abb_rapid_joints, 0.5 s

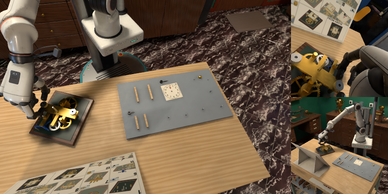R joints 56 9 115 12 22 -29, 423 -465 65, 1 0 -100, 67 -74 1, 13, tips 15 41 154, 34 88 156, 9 64 102, -14 59 91, -31 58 81. Torso joints 391. Base. Camera 870 -301 661, -38 30 -87, 55 83 5
MoveAbsJ [56.3,9.2,115.1,11.8,22.3,-28.7], vmax, fine, tool0;
g_MoveTo 12.9;
Set_thumb [14.7,41.5,154.1];
Set_index [34.2,87.9,156.2];
Set_middle [9.3,63.5,101.5];
Set_ring [-14.0,59.0,90.5];
Set_little [-30.6,57.6,81.0];
Set_torso [391.1];
Set_base [0.0,0.0,0.0];

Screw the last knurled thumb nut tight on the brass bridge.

MoveAbsJ [56.3,9.2,115.1,11.7,22.2,-28.7], vmax, fine, tool0;
g_MoveTo 0.0;
Set_thumb [12.8,53.6,153.5];
Set_index [35.6,75.7,154.8];
Set_middle [9.3,63.5,101.0];
Set_ring [-14.0,59.1,90.7];
Set_little [-29.8,57.7,80.1];
Set_base [0.0,-0.1,0.0];
